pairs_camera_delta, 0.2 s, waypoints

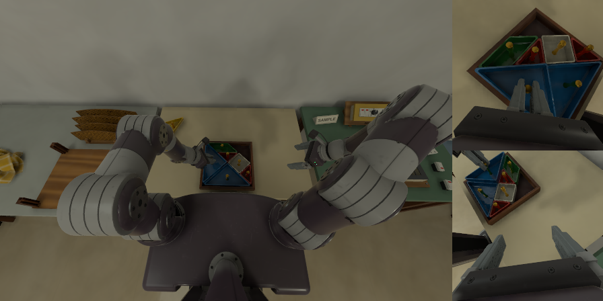R 300 27 736, -51 16 85, 47 -77 43, 94. L -73 45 841, 50 15 85, 49 77 -42, 15. Base. Camera 831, 0 -48 -88

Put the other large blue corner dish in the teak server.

R: position x=+0 y=+0 z=+0 | L: position x=+0 y=+3 z=+4 rotation rx=+0.1 ry=+0.0 rz=+0.0 grip=-15 | base forward=+0 left=+0 turn_left=+0.0
